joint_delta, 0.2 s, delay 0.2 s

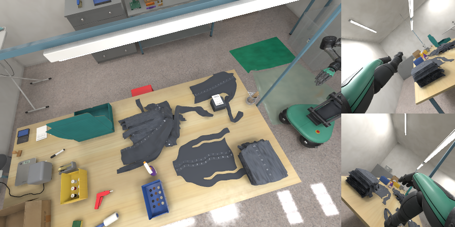R joints 21 67 -18 134 13 -44 58, 531 -208 367, 70 13 -70, 69 14 71, 96, tips 15 -12 123, 21 106 124, 4 106 125, -12 106 122, -28 103 103. L joints 10 33 3 135 24 -53 17, 523 228 366, 70 -12 -70, -69 12 -71, 0, tips 64 -95 79, 23 -81 105, 5 -84 111, -13 -79 106, -32 -69 91. Torso joints 289. Base. Camera 1803 -33 1450, -14 -42 -90, -89 46 -8

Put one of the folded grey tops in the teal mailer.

R496503503500500503502500t500500500i500500500m500500500r500500500l500500500 L501499498501497498501500t499500500i500500500m500500500r500500500l500500500 B533591472
